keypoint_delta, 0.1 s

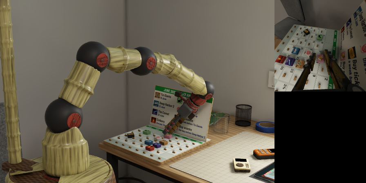R 142 727 2030, -56 77 32, 50 0 87, 33. Base. Camera 785, 0 26 97, 100 1 0

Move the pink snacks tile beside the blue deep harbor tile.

R501510500508500515490500485 B500500500
